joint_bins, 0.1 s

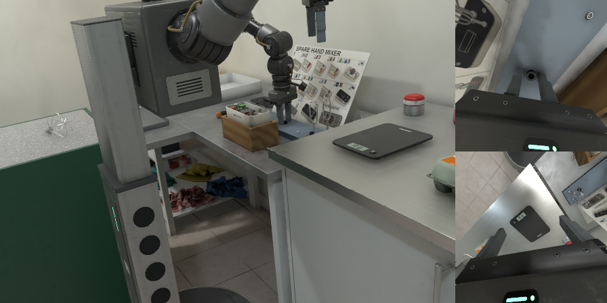R joints 152 37 -122 130 -66 42 -155, 380 -259 400, 0 0 -100, 46 89 0, 110. L joints 93 15 -123 89 -58 3 -91, 538 155 36, 0 0 -100, -97 -26 0, 32. Torso joints 776. Base. Camera -366 -1213 568, 40 84 -36, 88 -47 -12

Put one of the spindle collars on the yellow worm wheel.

128 128 128 128 128 128 128 255 128 128 128 128 128 128 128 1 128 128 128 128
